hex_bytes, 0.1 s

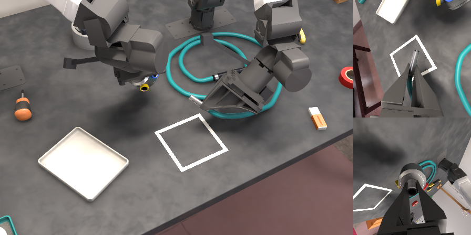R -53 691 703, 39 74 55, -20 -52 83, 19. L 103 722 644, -56 75 -35, 13 50 86, 12. Camera 800, 4 77 64, 100 -6 0

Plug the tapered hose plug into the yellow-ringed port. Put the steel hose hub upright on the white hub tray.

7CF8148297667C0785DFE83482E7F885C87F897F7F
